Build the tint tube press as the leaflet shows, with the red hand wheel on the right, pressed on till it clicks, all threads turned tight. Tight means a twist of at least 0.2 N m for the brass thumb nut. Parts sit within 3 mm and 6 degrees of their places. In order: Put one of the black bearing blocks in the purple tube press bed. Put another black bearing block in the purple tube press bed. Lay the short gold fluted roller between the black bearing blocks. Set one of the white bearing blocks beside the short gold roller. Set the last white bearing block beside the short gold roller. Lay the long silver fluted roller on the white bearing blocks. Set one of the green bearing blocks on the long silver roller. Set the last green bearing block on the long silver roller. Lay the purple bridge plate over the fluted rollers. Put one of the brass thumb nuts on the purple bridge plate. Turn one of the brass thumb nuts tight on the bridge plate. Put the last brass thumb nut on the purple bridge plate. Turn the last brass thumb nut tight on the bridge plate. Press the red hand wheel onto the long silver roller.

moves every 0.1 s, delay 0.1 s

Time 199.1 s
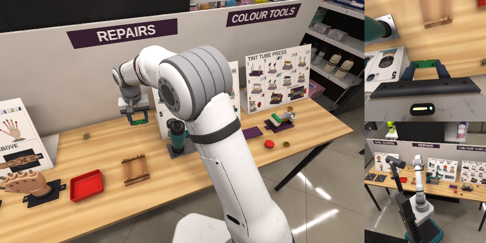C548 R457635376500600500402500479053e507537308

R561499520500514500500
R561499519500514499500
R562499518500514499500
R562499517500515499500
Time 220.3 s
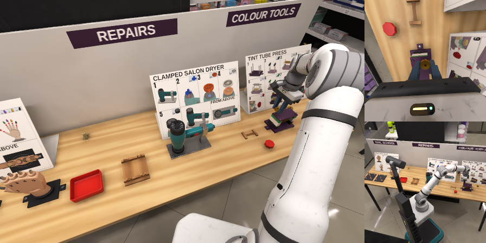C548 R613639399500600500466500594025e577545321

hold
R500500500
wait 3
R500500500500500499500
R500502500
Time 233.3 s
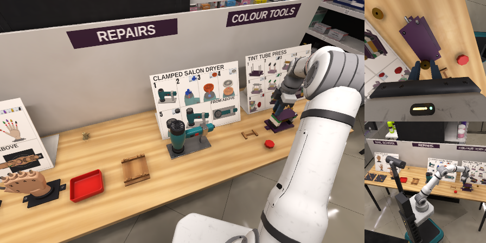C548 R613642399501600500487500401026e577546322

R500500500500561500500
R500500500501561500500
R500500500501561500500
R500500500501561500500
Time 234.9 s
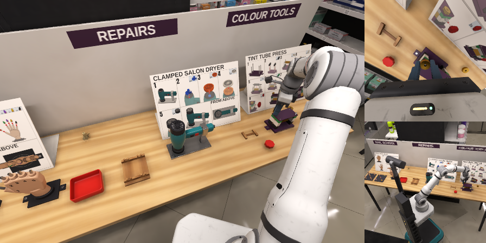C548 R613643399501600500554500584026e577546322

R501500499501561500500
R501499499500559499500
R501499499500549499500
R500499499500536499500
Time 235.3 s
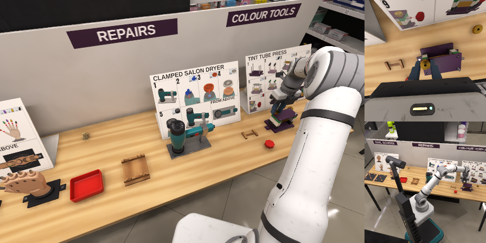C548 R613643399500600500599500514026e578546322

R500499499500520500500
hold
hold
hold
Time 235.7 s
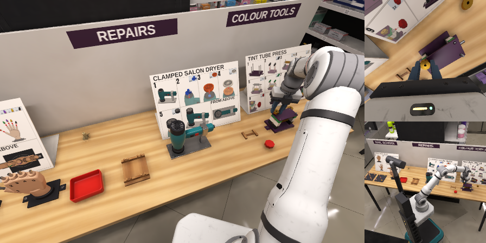C548 R613643399500600500598500480026e577546322

R500499499500488500510
R500499499500474500500
R500499499500457500500
R500500500500446500500
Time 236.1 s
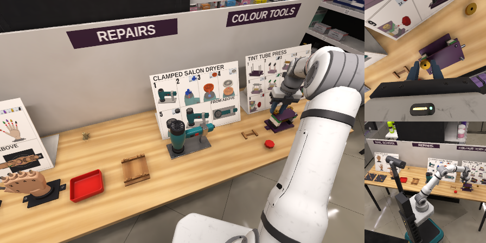C548 R613642399501600500600499497035e577546322

R500500500499440500500
R500500500499439500500
R500500500499439500500
R500500500500439500500
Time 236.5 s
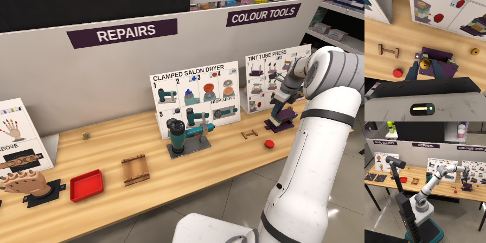C548 R613642399501600500571499570036e577546322

R500500500500439500500
R500499500499439500500
R500500500499439500500
R500500500499439500500
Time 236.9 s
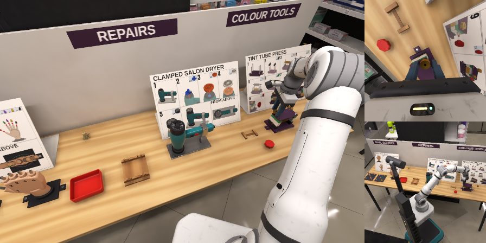C548 R613642399501600500492500600036e577546322

R500500499499440501500
R500499499499440501500
R500500500500439500500
R500500500500439500500
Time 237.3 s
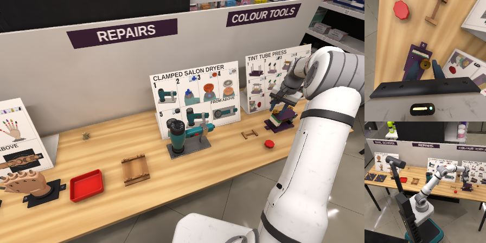C548 R613643399501600500426500568036e577546322

R500499500500439500500
R500500500499439500500
R500500500499439500500
R499500500499439500500
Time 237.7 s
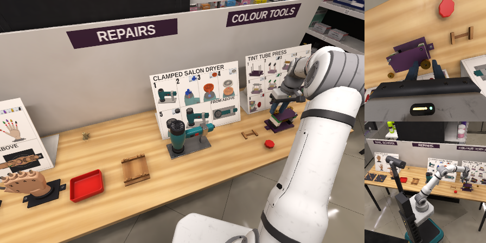C548 R613643399501600501401501487036e577546322

R500499500500439500500
R500499500500439500500
R500499500500439500500
R500500500500441500500
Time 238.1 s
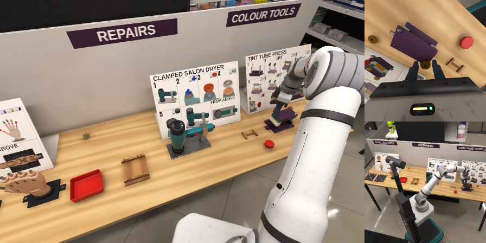C548 R613642399501600500455501411036e577546322

R500500499500451500500
R500500499499466500486
R500500500500493500500
R500500500500518500500
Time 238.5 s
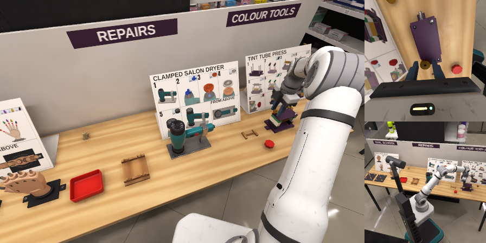C548 R613642399501600500522500403035e577546322

R500499500501540500500
R500499500500554500500
R500499500500560500500
R500499500501561500500
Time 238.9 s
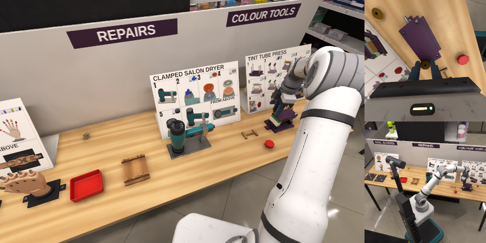C548 R613643399501600500476500403026e577546322

R500499500501561499500
R500499500501561499500
R500499500500561500500
R500499500501561500500
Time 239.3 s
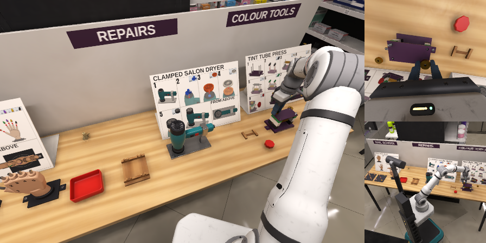C548 R613643399501600500410501456026e577546322

R500499500501561500500
R500499500501561500500
R500499500500561500500
R500499500501561500500
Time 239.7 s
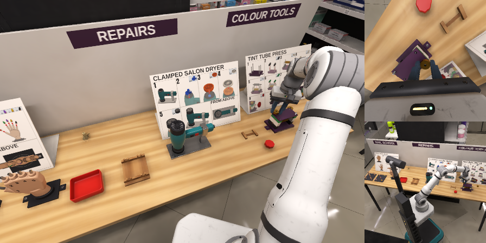C548 R613643399501600500408501540026e577546322

R500499500501561500500
R500499500501561500500
R500499500501561500500
R501499500501561500500
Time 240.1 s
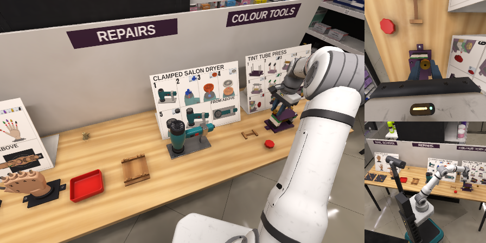C548 R613643399501600500471500596026e577546322

R501499500501561500500
R501499500501561500500
R501499500501562499500
R500499500500562499500
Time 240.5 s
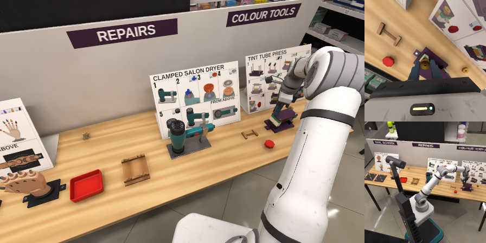C548 R613643399500600500554500584026e578546322

R500499500500561499500
R500499500501557500500
R500499500501541500500
R500499500501523500500
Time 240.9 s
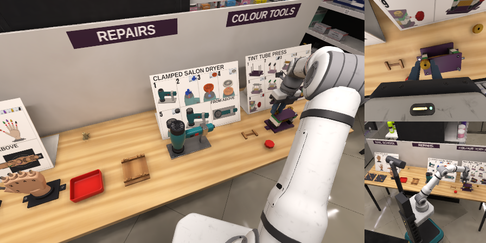C548 R613643399500600500599500514026e577546322

R500499500500512500500
R500499500500510500500
R500499500500510499500
R500499500500509499500
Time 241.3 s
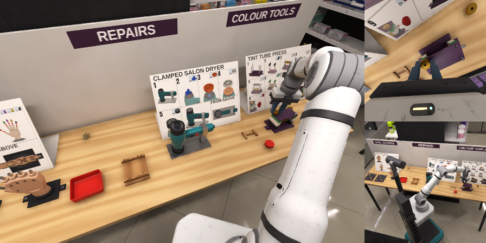C548 R613643399500600500600500491026e577546322

R500499500500506500500
hold
hold
R500499500500488500510
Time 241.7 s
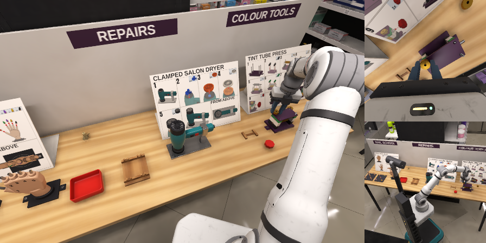C548 R613643399501600500598499480026e577546322

R500499500500474500509
R500499500500458500500
R500499500500446500500
R500500499499440500500
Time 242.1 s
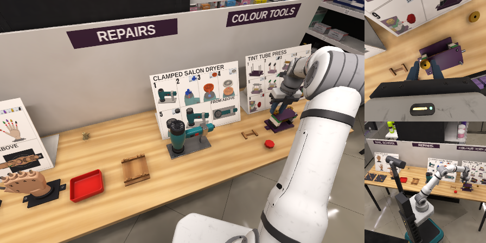C548 R613642399501600500599499513035e577546322

R500500499499439500500
R500500500499439500500
R500500500500439501500
R500500500500439501500
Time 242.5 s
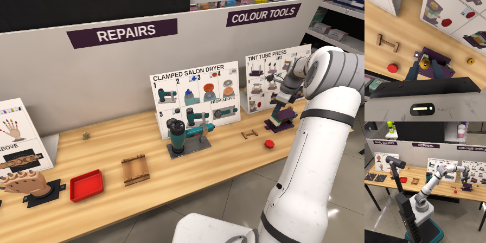C548 R613643399501600500555499584035e577546322

R500500499499439500500
R500499499499439500500
R500500500499439500500
R501500500500439500500
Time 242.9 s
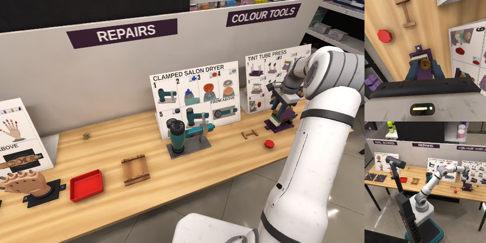C548 R613643399501600500472500596035e577546322

R500500500500439500500
R500499500499439500500
R500499500499439500500
R500500500499439500500
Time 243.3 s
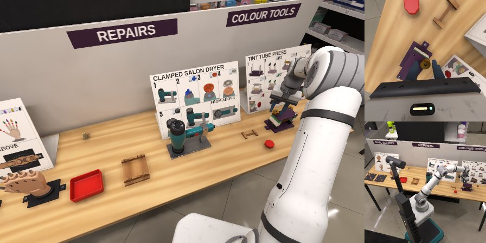C548 R613643399501600501413500550035e577546322

R500500499500439500500
R500500499500439500500
R500499500499439500500
R499500500499439500500
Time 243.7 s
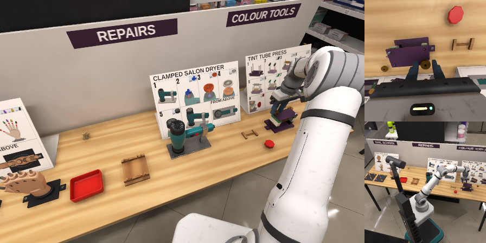C548 R613643399501600501410501456035e577546322

R499500500499439500500
R500500500500439500500
R500499500500441500500
R500500500500451500500
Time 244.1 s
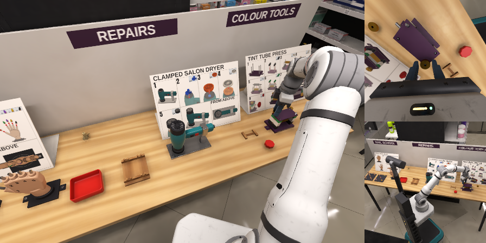C548 R613643399501600500476501403035e577546322

R500500500499466500487
R500500499500493500500
R500499500500518500500
R500499500501540500500
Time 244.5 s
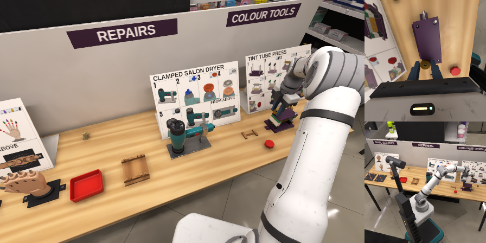C548 R613643399501600500522500403026e577546322

R500499500501554500500
R500499500501560500500
R500499500500561500500
R500499500500561500500
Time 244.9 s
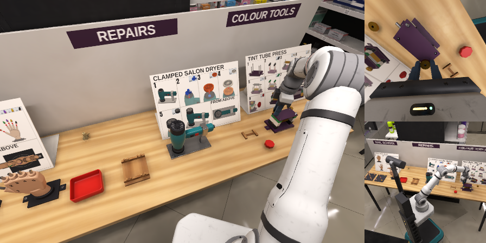C548 R613643399501600500456501410026e577546322

R500499500501561500500
R500499500501561500500
R500499500501561500500
R500499500501561500500
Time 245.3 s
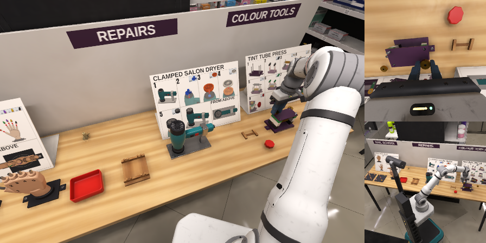C548 R613643399501600500403501476026e577546322

R500499500501561500500
R500499500500561500500
R500499500500561500500
R501499500500562499500
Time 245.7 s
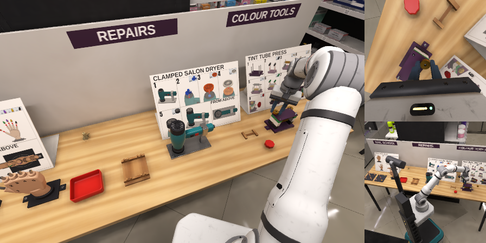C548 R613643399500600500419500558026e577546322

R501499500501559499500
R501499500501545499500
R501499500501530500500
R501499500500522500500
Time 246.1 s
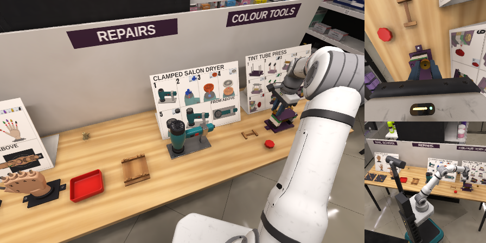C548 R613643399501600500484500599026e577546322

R501499500500520500500
R501499500500520500500
R501499500500523500500
R501499500501536499500
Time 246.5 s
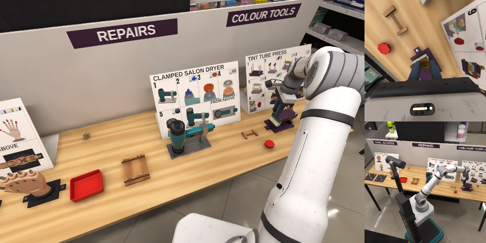C548 R613643399500600500514500599026e578546322

R501499500501551499500
R500499500501559499500
R500499500501561500500
R500499500501561500500
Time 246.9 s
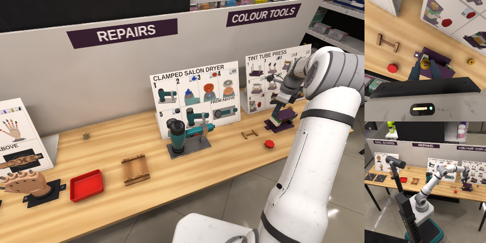C548 R613643399501600500571499570026e577546322

R500499500501559500500
R500499500500549500500
R500499500500536500500
R500499500500520499500
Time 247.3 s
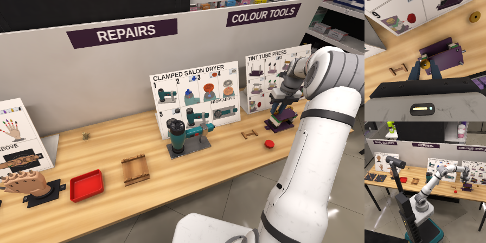C548 R613643399500600500600500497026e577546322

hold
hold
hold
R500499500500488500510
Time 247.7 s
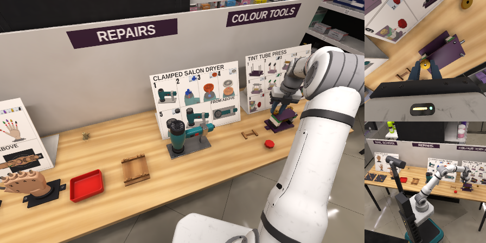C548 R613643399501600500598499480026e577546322

R500499500500474500500
R500499500500458500500
R500499500500446500500
R500500499499440500500
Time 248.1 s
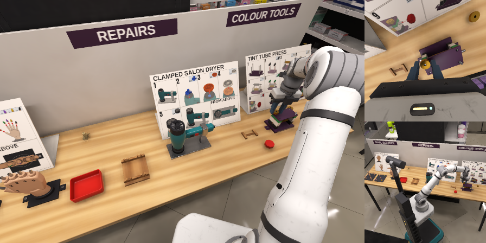C548 R613643399501600500599499513035e577546322

R500500499499439500500
R500500500499439500500
R500500500500439501500
R500500500499439501500
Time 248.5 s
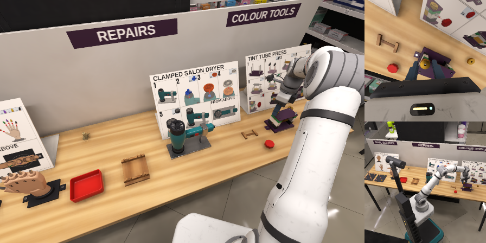C548 R613643399501600500564499577036e577546322

R500500499499439500500
R500500500500439500500
R500499500500439500500
R501499499499439500500
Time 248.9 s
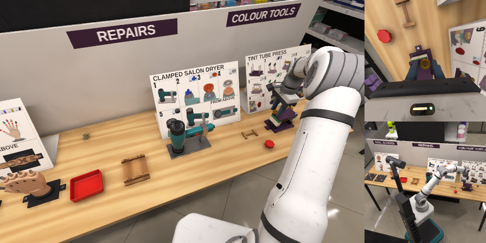C548 R613643399501600500472500596036e577546322

R500500500499439500500
R500500500499439500500
R500500500500439500500
R500499500500439500500
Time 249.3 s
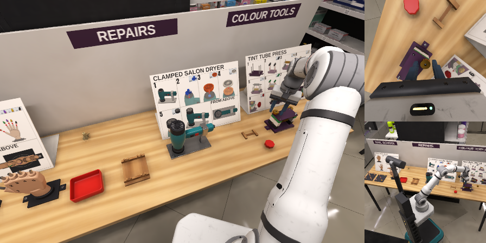C548 R613643399501600500409501540036e577546322

R500499499499439500500
R500500499499439500500
R499500500499439500500
R500500500499439500500
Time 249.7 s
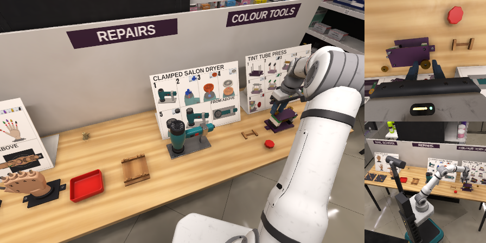C548 R613643399501600500410501456036e577546322

R500500500500439500500
R500500500500439500500
R500499500500441500500
R500499500499451500500
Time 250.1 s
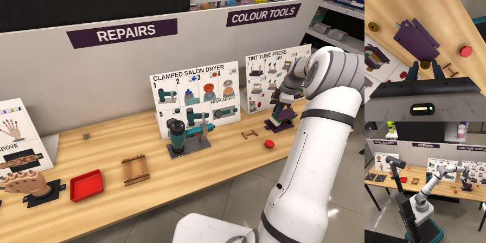C548 R613643399501600501475501403036e577546322

R500500500499466500480
R500500500500492500500
R500500500501516500500
R500499500501537500500
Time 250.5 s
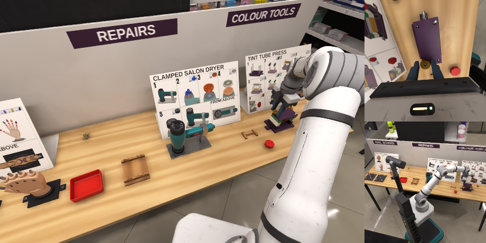C548 R613643399501600500523500403027e577546322

R500499500500550500500
R500499500501556500500
R500499500501557500500
R500499500501557500500
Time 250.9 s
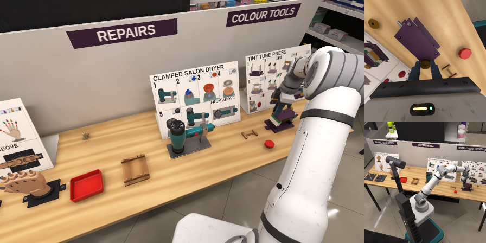C548 R613643399501600500470500405026e577546322

R500499500501556500500
R500499500501556500500
R500499500501557499500
R500499500500557499500
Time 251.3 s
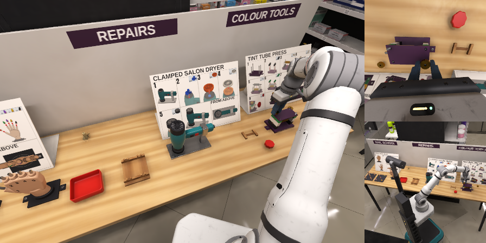C548 R613643399500600500407500464026e577546322

R500499500500555499500
R500499500501545499500
R501499500501535499500
R501499500500531500500
